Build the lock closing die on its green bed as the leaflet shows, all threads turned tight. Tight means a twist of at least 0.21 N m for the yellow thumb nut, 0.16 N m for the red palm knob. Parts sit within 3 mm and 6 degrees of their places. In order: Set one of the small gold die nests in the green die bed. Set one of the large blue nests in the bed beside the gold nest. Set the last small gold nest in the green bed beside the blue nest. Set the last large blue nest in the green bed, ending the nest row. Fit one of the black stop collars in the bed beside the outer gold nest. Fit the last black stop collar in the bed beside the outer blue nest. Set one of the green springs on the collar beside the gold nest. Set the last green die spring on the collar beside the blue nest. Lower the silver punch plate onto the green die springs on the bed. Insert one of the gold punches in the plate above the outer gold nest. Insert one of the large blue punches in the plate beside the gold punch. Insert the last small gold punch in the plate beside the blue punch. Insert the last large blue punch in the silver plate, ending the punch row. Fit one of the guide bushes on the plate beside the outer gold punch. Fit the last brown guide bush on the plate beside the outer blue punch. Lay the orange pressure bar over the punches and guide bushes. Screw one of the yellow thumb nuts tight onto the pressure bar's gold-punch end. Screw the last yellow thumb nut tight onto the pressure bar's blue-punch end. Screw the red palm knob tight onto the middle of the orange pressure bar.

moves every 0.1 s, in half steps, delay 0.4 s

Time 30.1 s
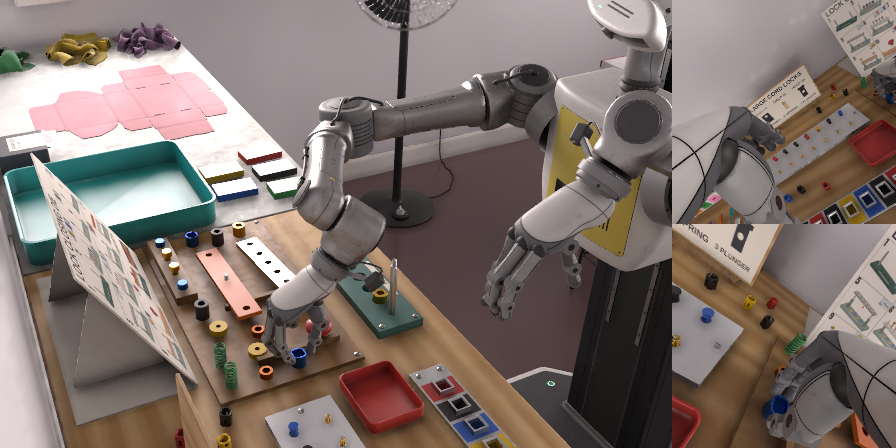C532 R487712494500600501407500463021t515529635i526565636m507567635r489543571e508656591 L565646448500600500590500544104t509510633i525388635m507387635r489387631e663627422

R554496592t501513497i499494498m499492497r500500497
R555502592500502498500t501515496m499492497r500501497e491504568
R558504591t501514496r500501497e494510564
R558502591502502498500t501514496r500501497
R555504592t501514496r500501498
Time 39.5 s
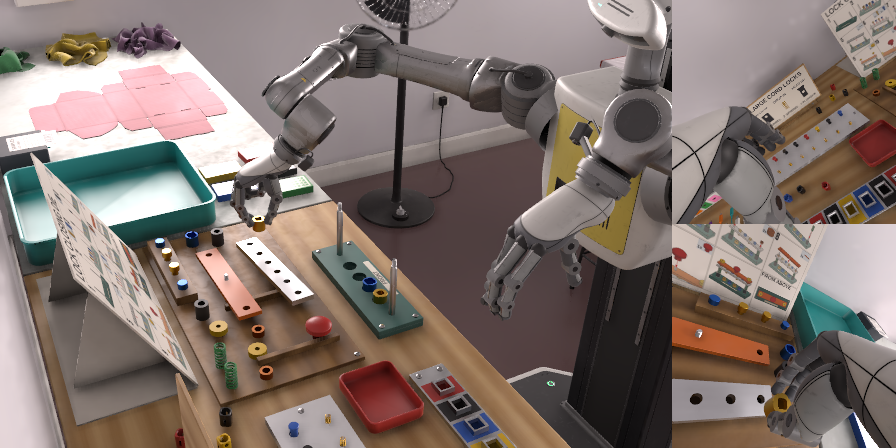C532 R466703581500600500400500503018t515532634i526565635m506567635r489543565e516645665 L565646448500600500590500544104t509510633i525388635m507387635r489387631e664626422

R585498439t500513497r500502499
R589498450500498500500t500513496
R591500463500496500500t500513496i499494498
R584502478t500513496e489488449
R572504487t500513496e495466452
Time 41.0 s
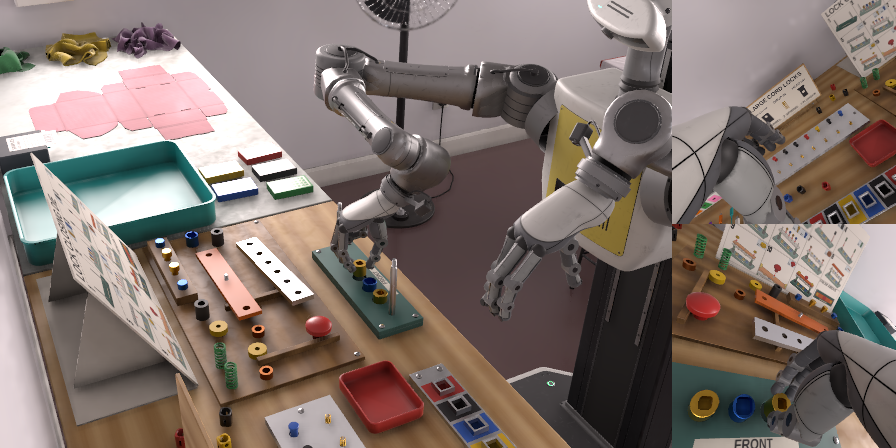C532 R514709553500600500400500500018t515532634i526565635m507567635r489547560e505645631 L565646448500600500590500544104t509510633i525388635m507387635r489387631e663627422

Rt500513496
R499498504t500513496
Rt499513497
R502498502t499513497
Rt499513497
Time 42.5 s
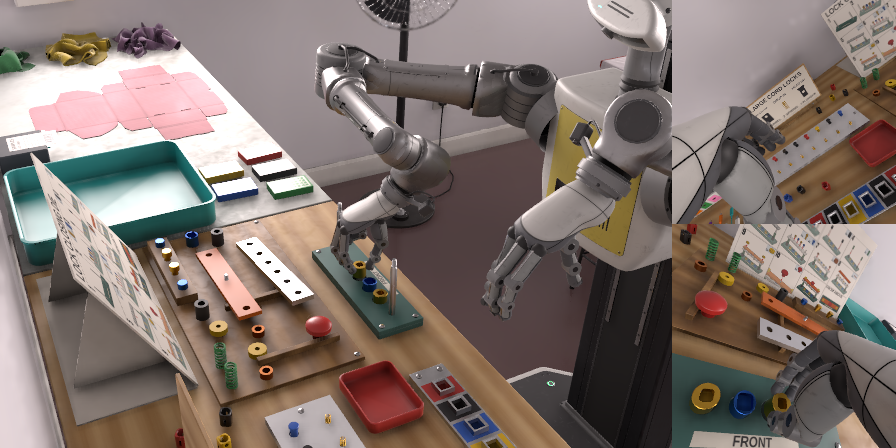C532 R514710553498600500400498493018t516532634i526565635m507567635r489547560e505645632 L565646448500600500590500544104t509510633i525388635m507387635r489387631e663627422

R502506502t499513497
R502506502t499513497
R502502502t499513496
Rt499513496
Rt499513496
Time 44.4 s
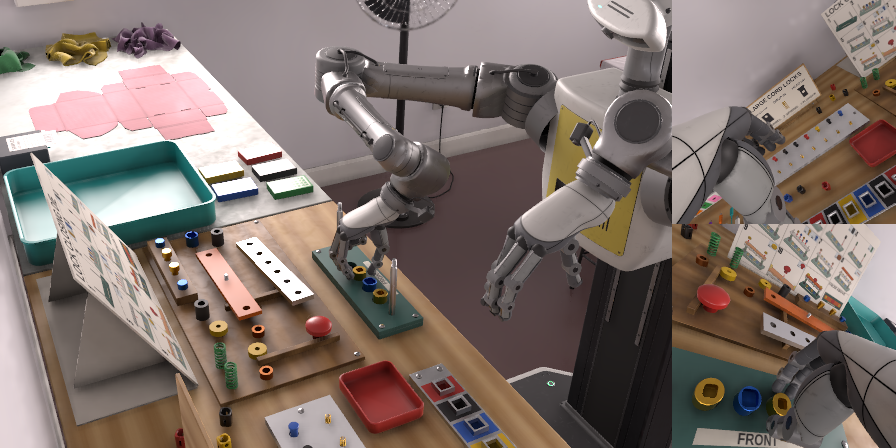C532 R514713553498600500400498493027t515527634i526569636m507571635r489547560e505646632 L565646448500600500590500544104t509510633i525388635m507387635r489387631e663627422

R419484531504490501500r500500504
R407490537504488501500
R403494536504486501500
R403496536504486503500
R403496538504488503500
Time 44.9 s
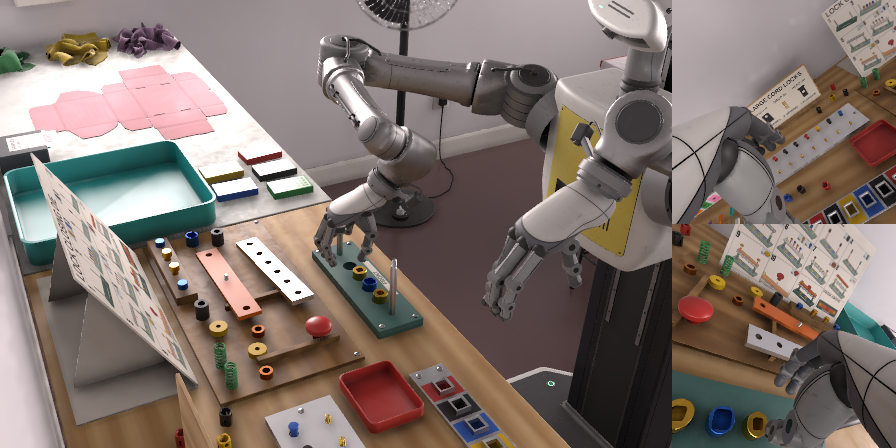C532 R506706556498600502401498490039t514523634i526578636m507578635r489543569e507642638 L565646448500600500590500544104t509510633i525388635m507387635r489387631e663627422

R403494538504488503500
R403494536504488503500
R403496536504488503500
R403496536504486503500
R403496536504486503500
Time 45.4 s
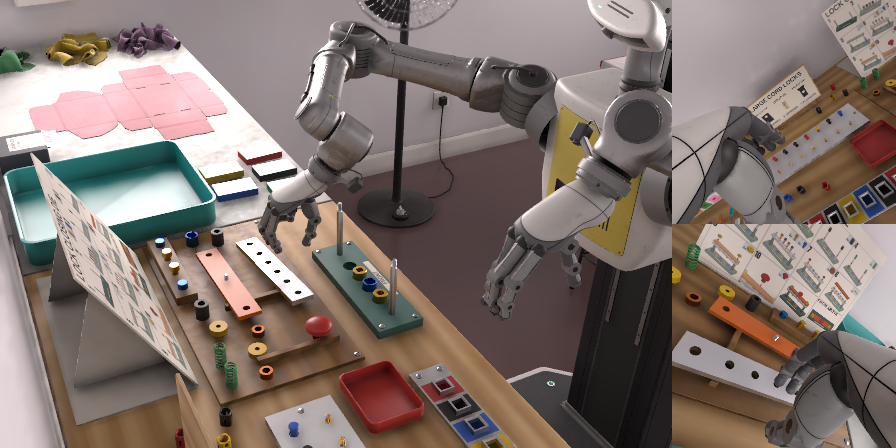C532 R479705566498600506403499478040t514523634i526578636m507579635r489544571e512640654 L565646448500600500590500544104t509510633i525388635m507387635r489387631e664627422

R403496536502488500500
R404496534502488500500
R410496532504488503500
R421498530503490505500
R441504521502492502500
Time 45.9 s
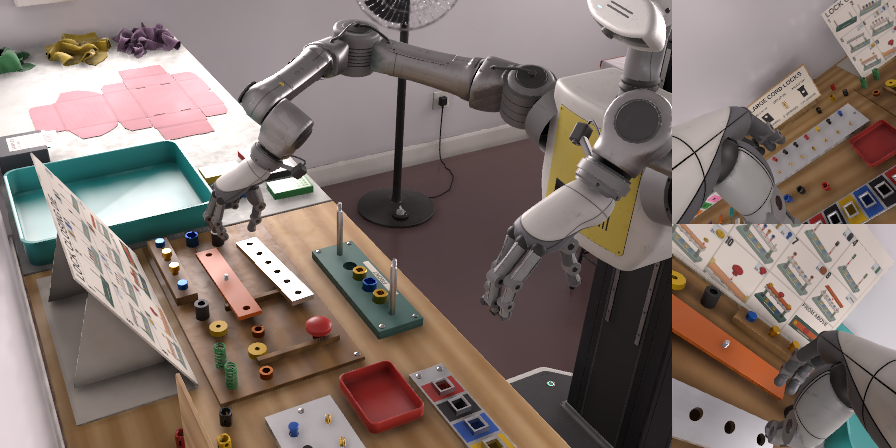C532 R454704575496599510406499467040t514523634i526578636m507579635r489544571e514641659 L565646448500600500590500544104t509510633i525388635m507387635r489387631e663627422

R465514512502494502500
R485520505
R498516502
R502508500
R502502500
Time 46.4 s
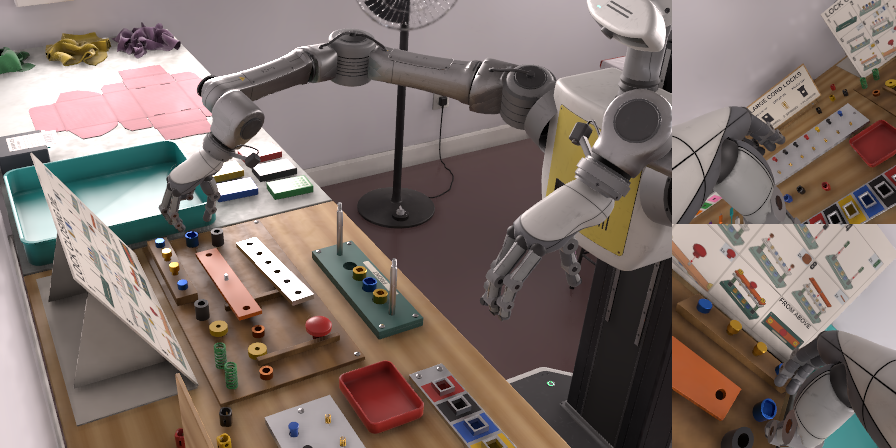C532 R432704583495599512409501458040t514523634i526578636m507579635r489544571e512645655 L565646448500600500590500544104t509510633i525388635m507387635r489387631e664627422

hold
hold
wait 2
R502498498
hold
hold
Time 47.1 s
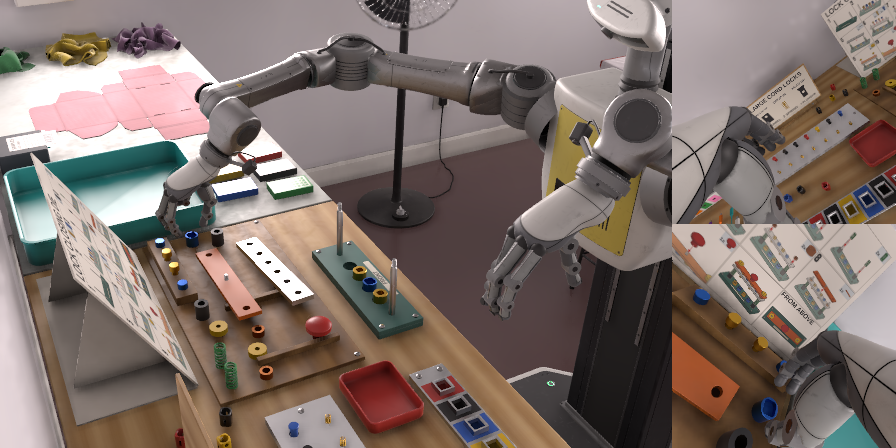C532 R429708584494599513410500456040t514523634i526578636m507579635r489544571e511647655 L565646448500600500590500544104t509510633i525388635m507387635r489387631e664627422

hold
R504508501t501504500i500496500m500497500
R504518501t501505500i500495500m500495500
R502522500t501505500i500495500
R502520502t501504500i500494500m500495500
R502512502t501504500i500494500m500495500
R502506500i500494500m500495500
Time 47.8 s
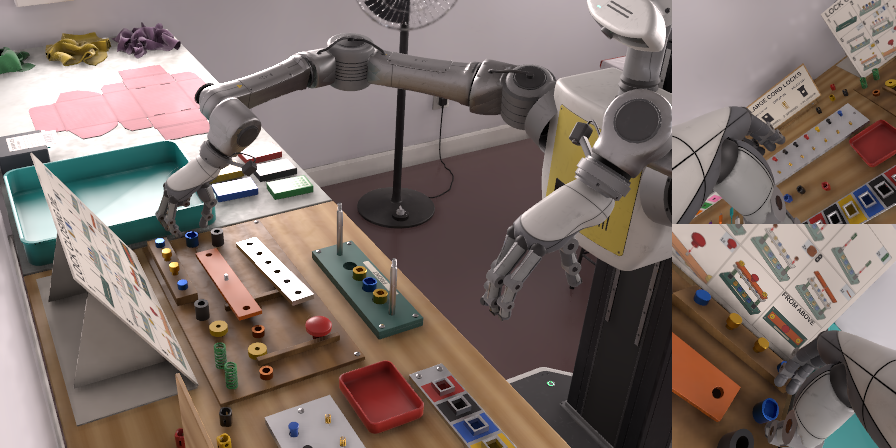C532 R429708584494599513410500456040t514523634i526578636m507579635r489544571e511647655 L565646448500600500590500544104t509510633i525388635m507387635r489387631e664627422

Rt501503500i499494500m500495500
Rt501503500i500494500m500495500
Rt500499500i500499500m500495500
Rt500505499i499498499m500499499
R502494500t501511497i499496498m500497498r500500497
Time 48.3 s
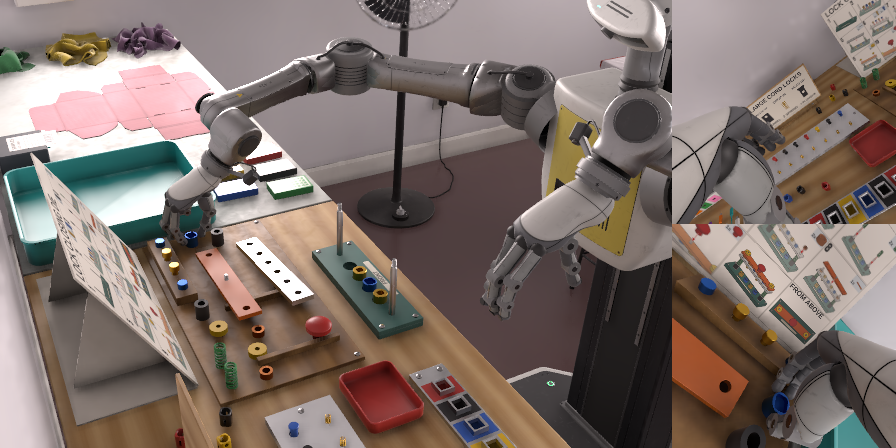C532 R429713584494599513410500456023t515530634i526568636m507570635r489544571e511650654 L565646448500600500590500544104t509510633i525388635m507387635r489387631e664627422

R504478501t501512497m500498498
R508456500t501510497m500497498r500500497
R526436491t501509498i499494498m500495498r500500497
R549432481500502500500t500509498r500500497
R571454471500504500500t500510498r500500497
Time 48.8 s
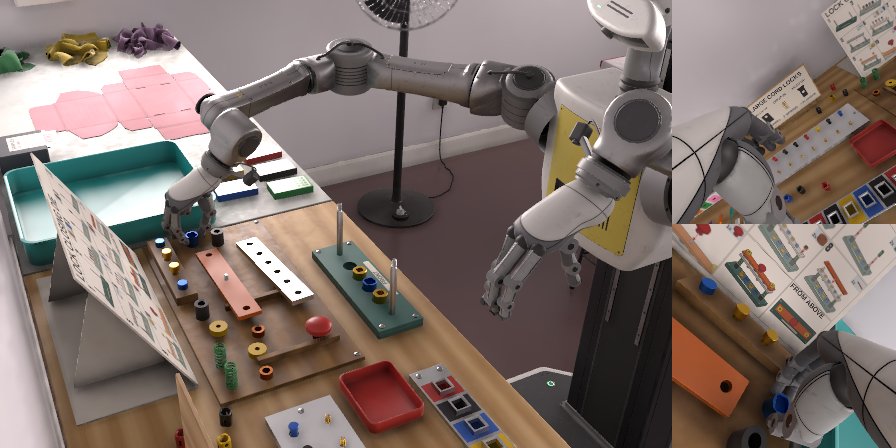C532 R429713584494599513410500456020t515531634i526566636m507567635r489544571e511649654 L565646448500600500590500544104t509510633i525388635m507387635r489387631e664627422

R588482464500504498500t501512497i499493498r500500497
R597500460500504498500t501513496m500494498r500501497
R600506458500506498500t501514496r500501497
R602506459500506498500t501514496i498493498
R602506459500504498500t501513497i498492498r500501498
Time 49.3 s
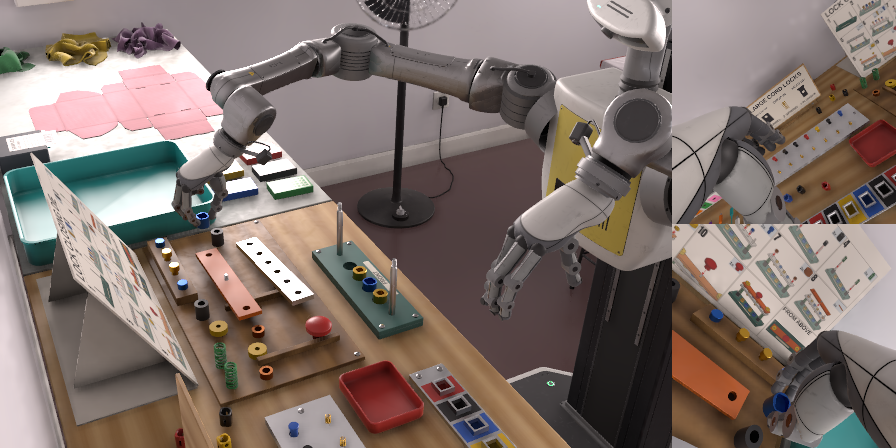C532 R437700581493599512409499457019t515531634i526565635m507567635r489544566e513642657 L565646448500600500590500544104t509510633i525388635m507387635r489387631e664627422

R600508458500504498500t501513497
R599508460500506498500t501513497r499501499
R601508461t501514496r499501499e486494459
R601506463502504498500t501514496
R603506473502506498500t501514496
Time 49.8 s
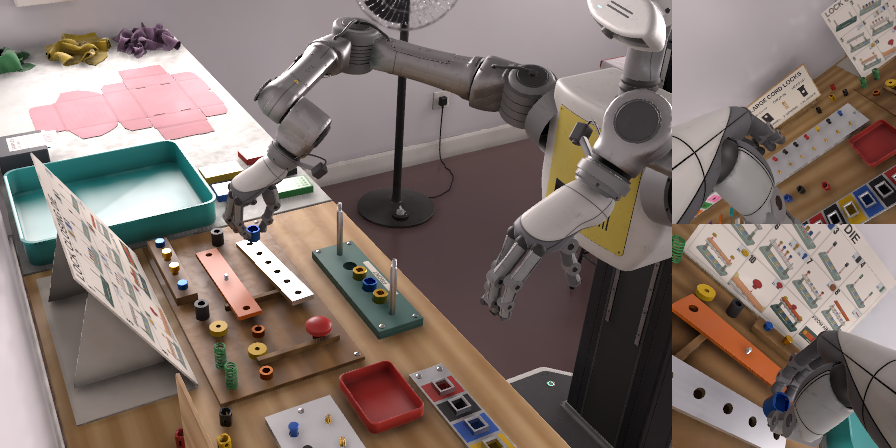C532 R466701568494599512408499462018t516532634i526566636m507567635r489545562e513639657 L565646448500600500590500544104t509510633i525388635m507387635r489387631e663627422

R602508487500506498500t501514496
R590506507500504500500t501514496
R575508523500504498500t501514496
R551516522t501513496
R526522513t501513496
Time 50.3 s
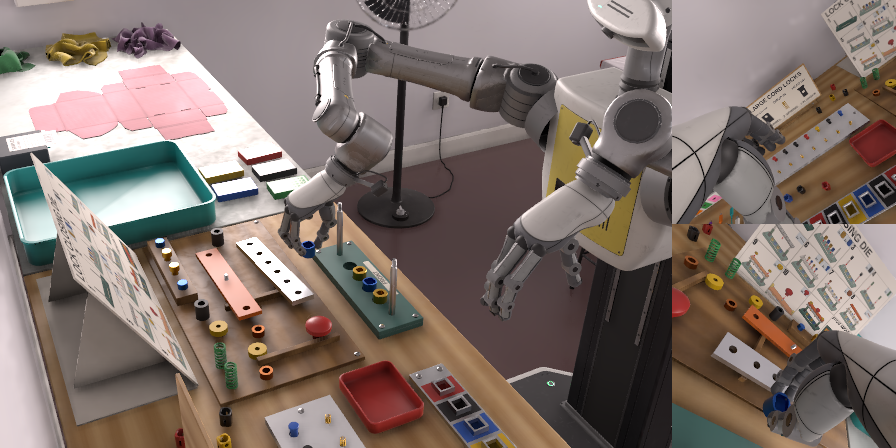C532 R490702559495599513406499466018t516532634i526565636m507567635r488546560e509637646 L565646448500600500590500544104t509510633i525388635m507387635r489387631e663627422

R511520504t501513496
R504514501t501513496
R502508502t501513496
Rt501513497
Rt501513497
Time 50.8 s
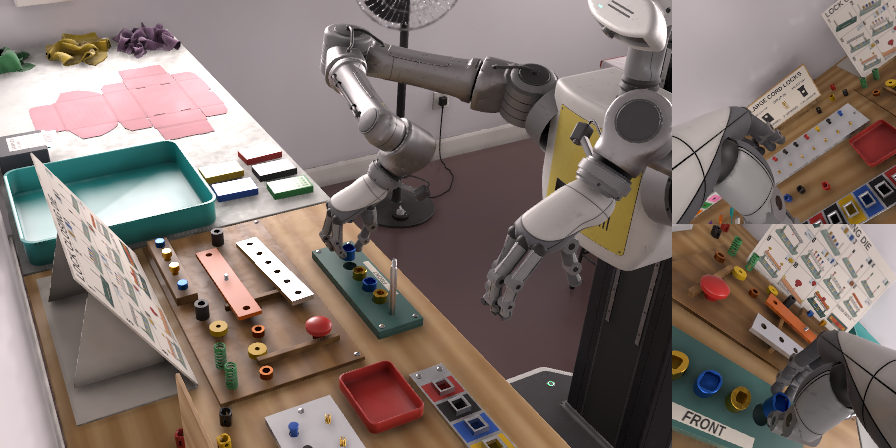C532 R509706561496599513405500469018t516532634i526565636m507567635r488546560e508639644 L565646448500600500590500544104t509510633i525388635m507387635r489387631e663627422

Rt501513497
Rt501514496
Rt501514496
Rt501514496
Rt501514496
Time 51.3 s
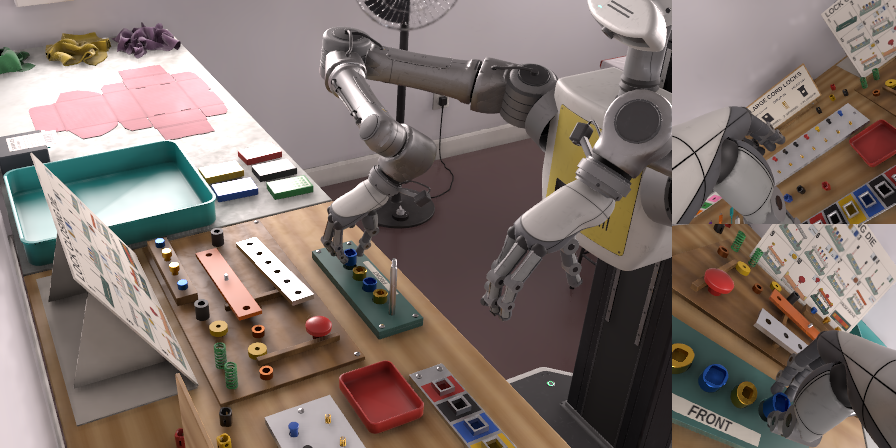C532 R510709561496599513405500469018t516532634i526565636m507567635r488546560e508640644 L565646448500600500590500544104t509510633i525388635m507387635r489387631e663627422

Rt501514496
Rt501514496
Rt501514496
Rt501514496
R499500504496500501500t501514496
R501502506490496500500t501514496
R501504506488496500500t501514496
R501504504t501514496
R502504502t501514496
R502506500t501514496
R500508500t501514496
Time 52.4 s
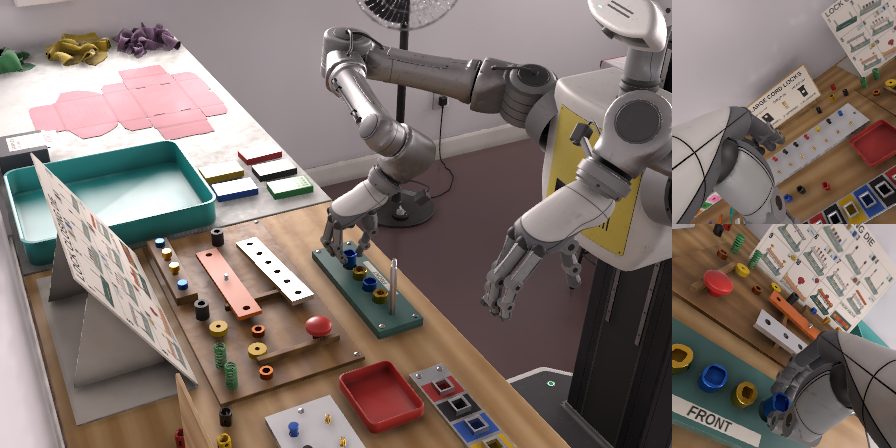C532 R509709561496599511405499469018t516532634i526565636m507567635r488546560e509641646 L565646448500600500590500544104t509510633i525388635m507387635r489387631e663627422

R500508502t501514496
R502506502t501514496
R502506502t501514496
R502506502t501514496
Rt501514496
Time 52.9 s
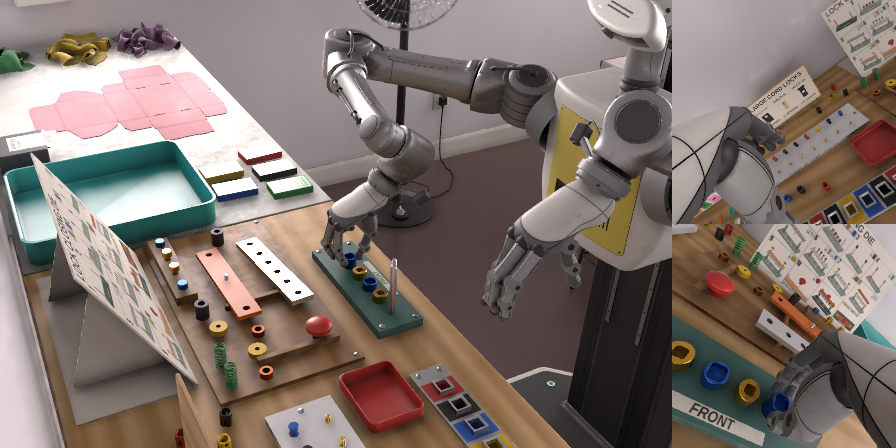C532 R509711562496600507405498468018t516532634i526565636m507567635r488546560e509642648 L565646448500600500590500544104t509510633i525388635m507387635r489387631e663627422

Rt501514496
Rt501513496m499494498
Rt501513496
Rt500507498i499496499m500497499
Rt500500501i500499500m501500500
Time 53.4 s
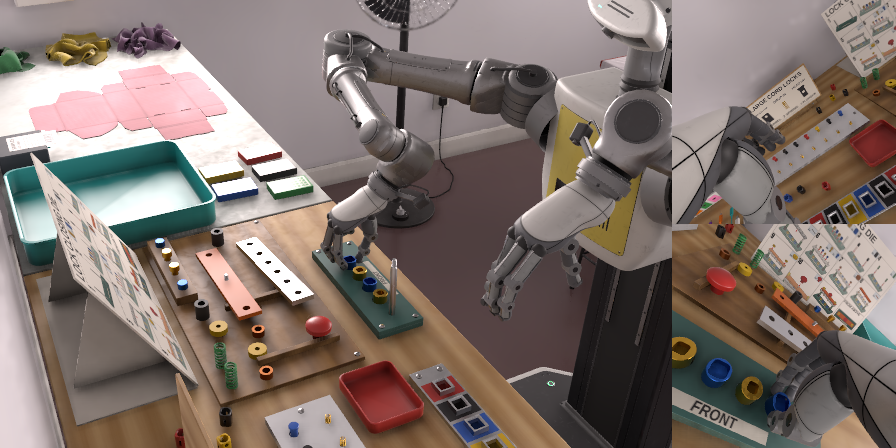C532 R509713562496600507405498468018t516532634i526565636m507567635r488546560e509643648 L565646448500600500590500544104t509510633i525388635m507387635r489387631e663627422

R502498502t500499500i500501500m501501500
Rm500501500
Rt500500499i500501500m500501500
Rt500499500i500501500m500501500
Rt499497500i500504500m500504500
Rm500503500
Rt500498500r500499502
R500492500i500503500m500501500r500499505
R498474498t499497500i499506500m500504500r501497507
R490462490498500500500t499495500i499507499m500506500r501498507
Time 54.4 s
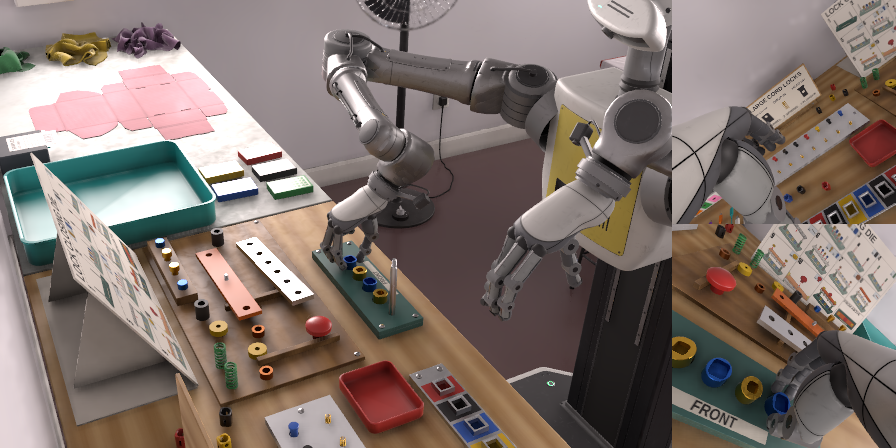C532 R510713562496600507405498468024t515529634i526568636m507570635r488546560e509643648 L565646448500600500590500544104t509510633i525388635m507387635r489387631e663627422

R468468467493498497500t499496500r501499506
R443480446487498495500r500500504
R428488441485498495500
R420492442483498495500
R414492449483498495500
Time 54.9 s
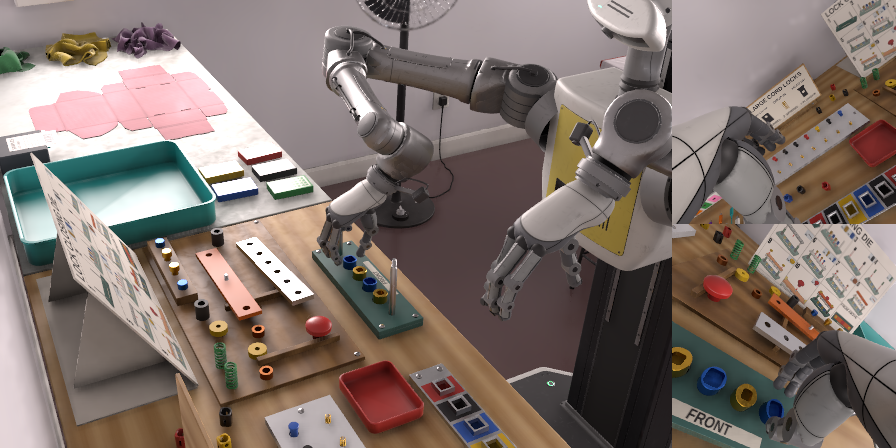C532 R508708561496600506405498468034t514525634i525576636m507575635r489543567e509641648 L565646448500600500590500544104t509510633i525388635m507387635r489387631e663627422

R411494456483498495500
R406494461483498495500
R405494465483498495500
R405494465483498495500
R404494467482498497500
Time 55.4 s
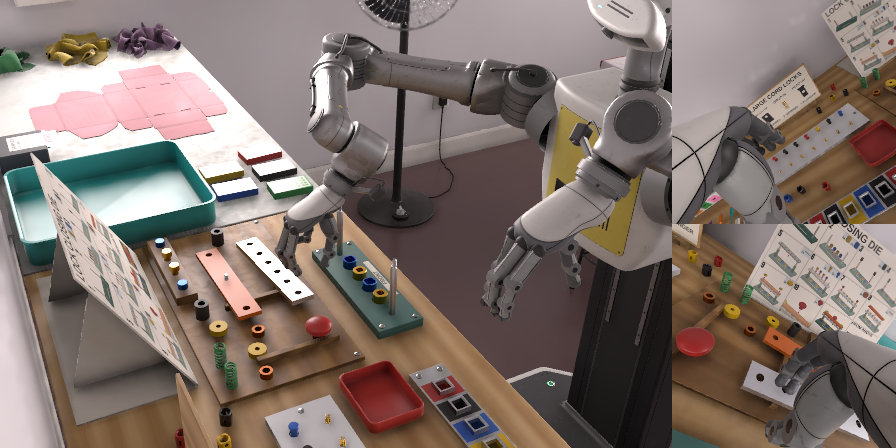C532 R489705545502600494406500466039t514523634i525578635m507578635r489543571e508644644 L565646448500600500590500544104t509510633i525388635m507387635r489387631e663627422

R404494467482498497500
R408494468484500497500
R420496472486500497500
R437502478488500498500
R460514486492500498500
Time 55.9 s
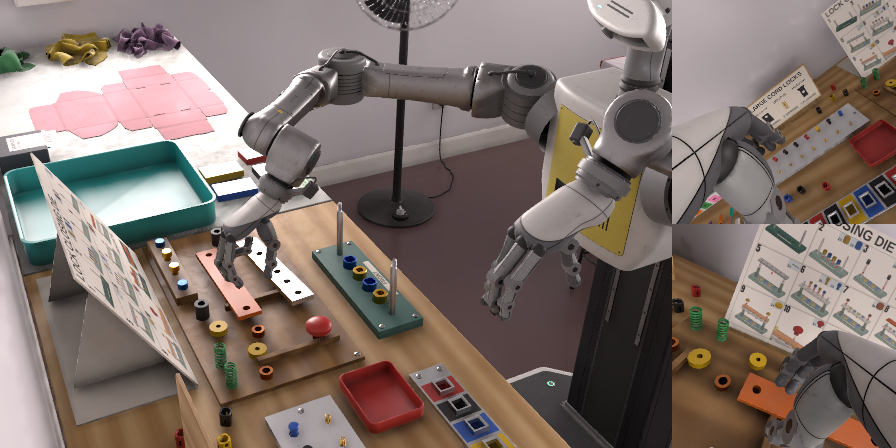C532 R463703534509597479407501464039t514523634i525578635m507578635r489543571e506650638 L565646448500600500590500544104t509510633i525388635m507387635r489387631e664627422

R481520494494500501500
R494518501
R500510502
hold
hold
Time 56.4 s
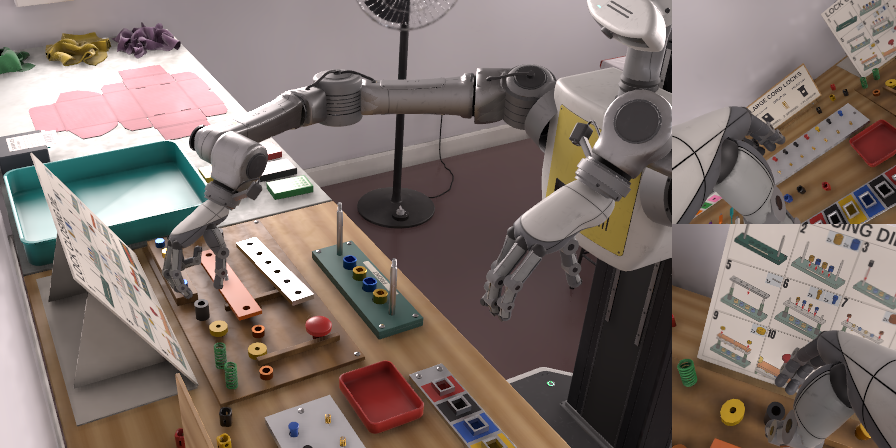C532 R444704526514594469407501463039t514523634i525578635m507578635r489543571e505657627 L565646448500600500590500544104t509510633i525388635m507387635r489387631e664627422

hold
R502510502t500501500i500501500m500499500
R502520502t501505500i500497500m500495500
R502522500
R502518500t501505500i500496500m500495500
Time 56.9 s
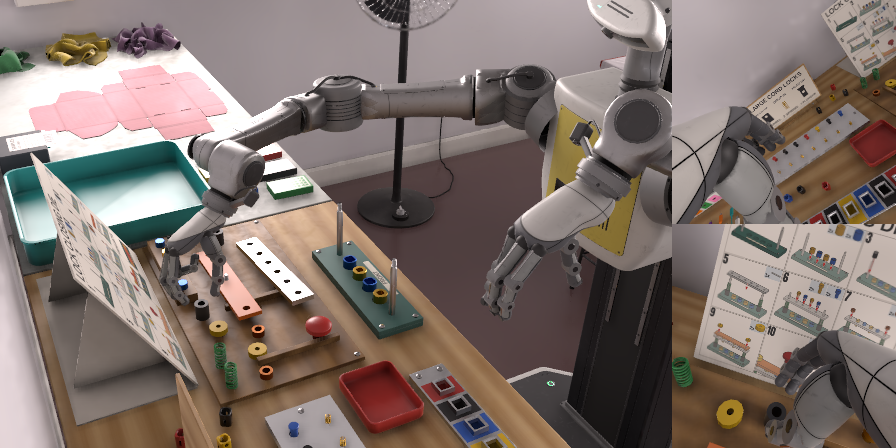C532 R443707526513594468407500463039t514523634i525578635m507578635r489543571e505659627 L565646448500600500590500544104t509510633i525388635m507387635r489387631e664627422

R504512501t501504500i500496500m500495500
R504506503i500496500m500495500
R502502502t500503500i500496500m500494499
Rt501503500i500496500m500494499
Rt501503500i500496500m500495500
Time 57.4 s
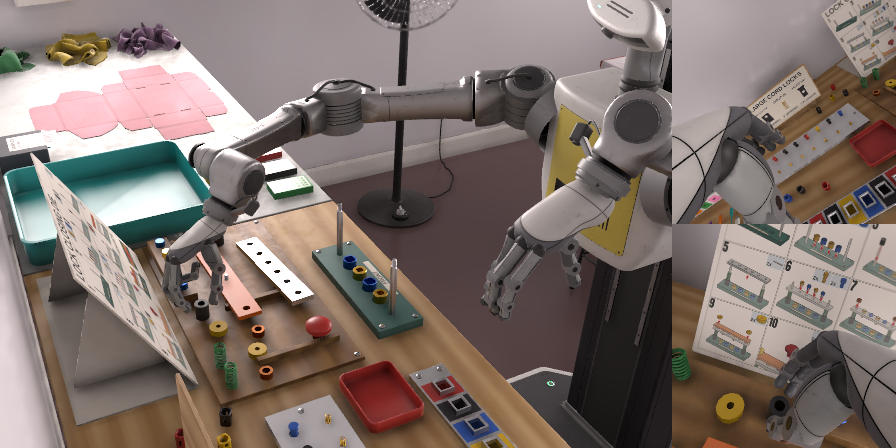C532 R443711526513594468407500463030t515528634i525575635m507573635r489543571e505661627 L565646448500600500590500544104t509510633i525388635m507387635r489387631e664627422

Rt500499500i500496500m500501500
Ri500496500
Ri500496501
Ri500496500
Ri500495500
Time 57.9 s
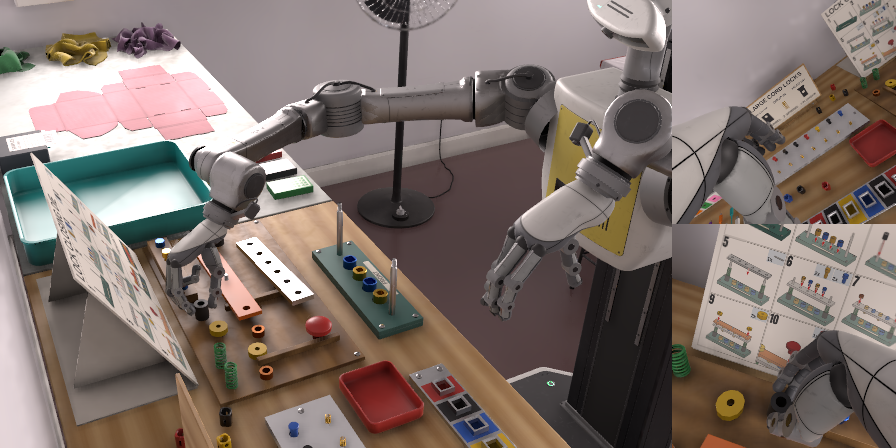C532 R443712526513594468407500463021t515531634i525569635m507566636r489543571e505662627 L565646448500600500590500544104t509510633i525388635m507387635r489387631e664627422

hold
R502496502t501506499i500498499m499498499
R504480501t501509498i499498499m499497499r500500497
R510460502t501509498
R538452501t500506499i499496499r500500497
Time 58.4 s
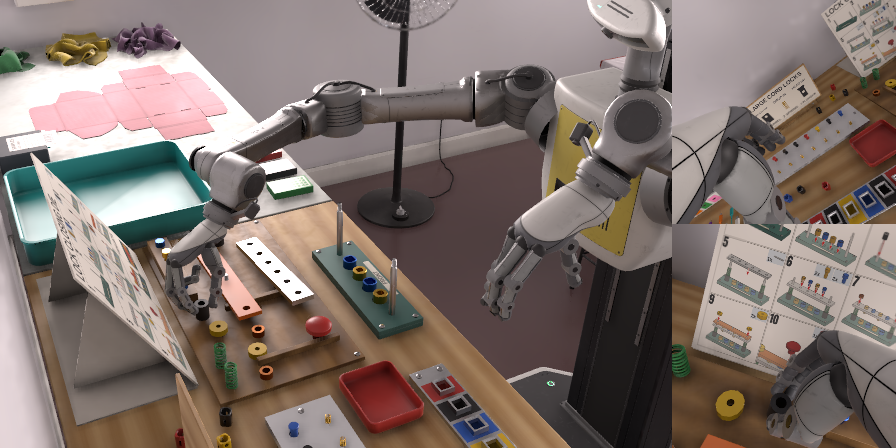C532 R443712526513594468407500463021t515529634i526564636m507568635r489543571e505662627 L565646448500600500590500544104t509510633i525388635m507387635r489387631e664627422

R571452502t500507499i499494498m500497499r500500497
R591456503t500508498i499493498m500496499r500500497
R597458503t501510498r500500497
R598460501t501512497i499493498m500495499r500501497
R600460501t501513497m500495498r500501497
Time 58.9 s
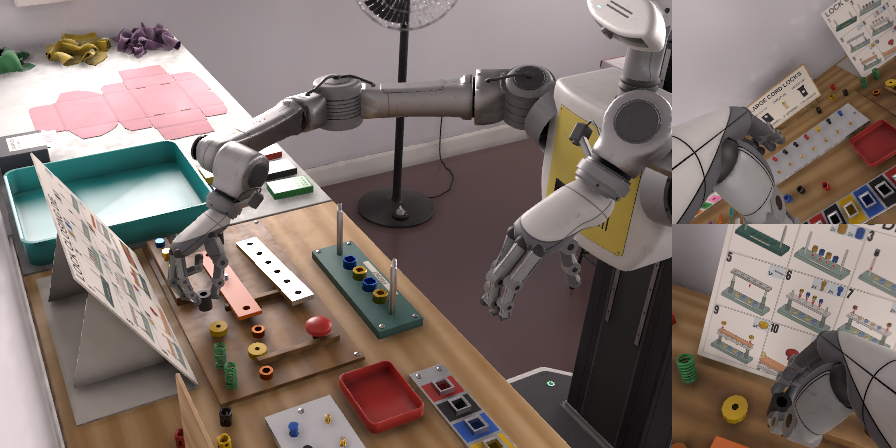C532 R446706526513594468407500463018t515532634i525564636m506567635r489544568e505658629 L565646448500600500590500544104t509510633i525388635m507387635r489387631e664627422

R600460501t501514496i499492497r500501497
R602462501t501513496
R600460501t501513496r500501498
R600460501t500513496
R602460501502498498500t500513497m500495498r500502499
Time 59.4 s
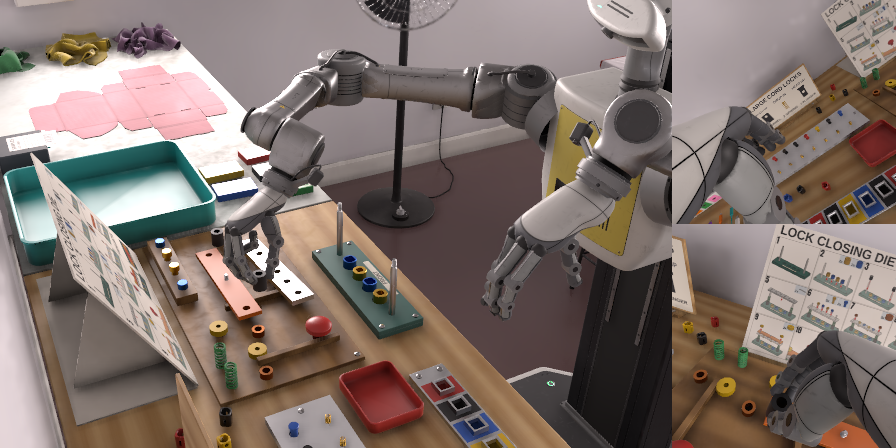C532 R469696526512594467407499463017t515532634i526563636m506566635r489544564e506648638 L565646448500600500590500544104t509510633i525388635m507387635r489387631e664627422

R602460501t500513497
R600460501t500513497e501464474
R598462501t501514496i498493498e502462470
R589466501t501514496
R575472500t501514496
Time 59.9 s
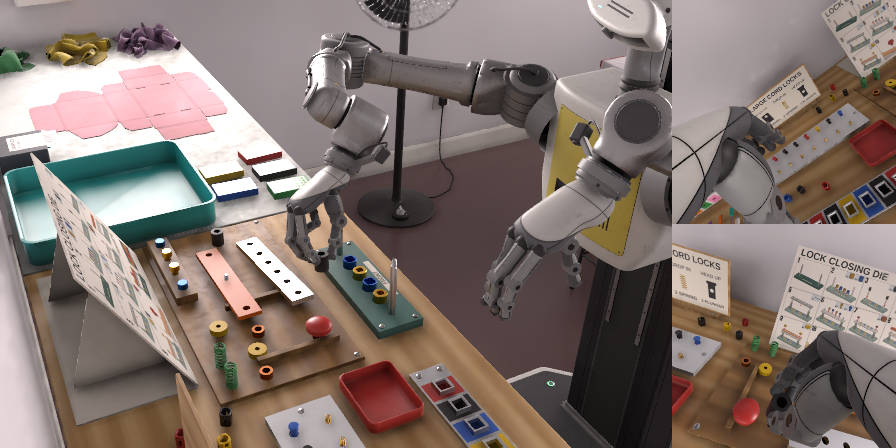C532 R499685526512594468407499463016t516532634i526563635m507566635r489546560e507640639 L565646448500600500590500544104t509510633i525388635m507387635r489387631e663627422

R553488500t500513496
R533508500t500513496
R516514503t500511497i499493498
R506512503t500509498i499495498m500496498
R502506502t500509498
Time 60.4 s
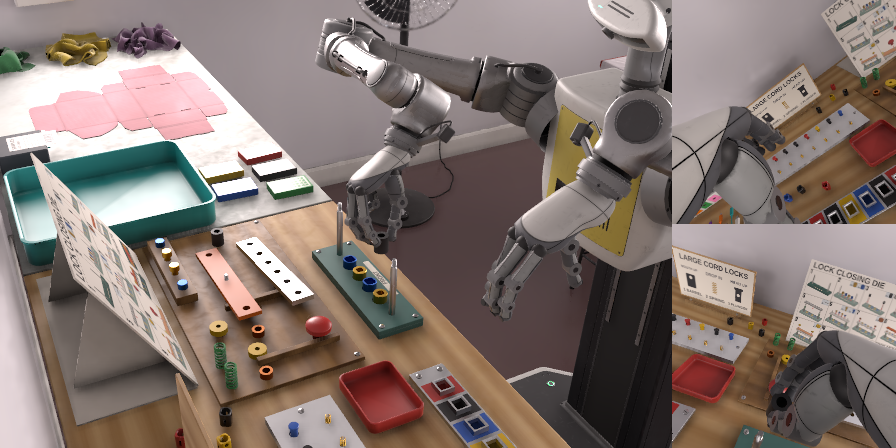C532 R523675525512594468407499463016t516532634i526563636m507566635r489547560e507631632 L565646448500600500590500544104t509510633i525388635m507387635r489387631e663627422

Rt500509498
Rt500509498
Rt500510498
Rt500510498
R502500502502500500500t500510498
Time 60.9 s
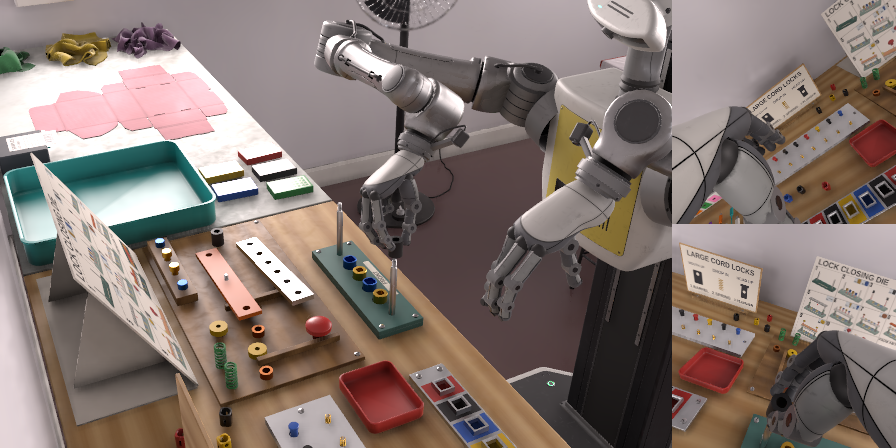C532 R528678525513594469407500462017t515532634i526563636m507566635r489547560e507631629 L565646448500600500590500544104t509510633i525388635m507387635r489387631e663627422

R502502502504500501500t500510498
R502504500504500501500t500510497
R500504500504500501500t500510497
R500506502t500510497
R502510502t500509498
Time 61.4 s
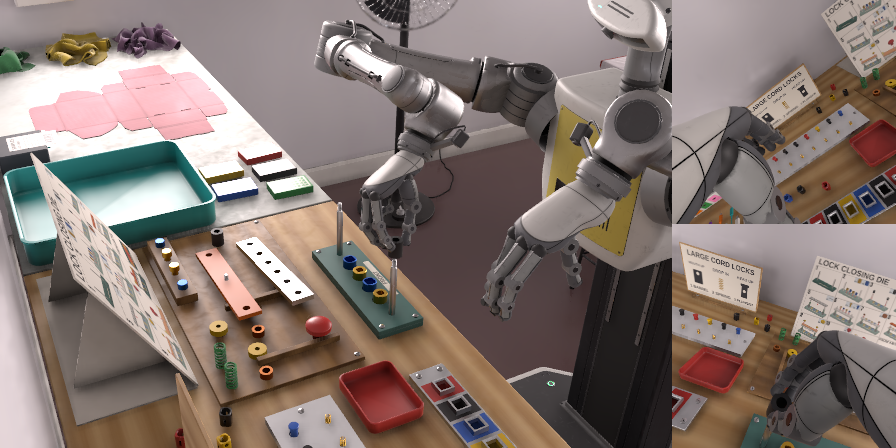C532 R528678525513594469407500462017t515531634i526563635m507566635r489547560e507631629 L565646448500600500590500544104t509510633i525388635m507387635r489387631e663627422

R502518502t500509498
R501526504t500509498
R501534504t500510498
R502540502t500510498
R502552502t500510498
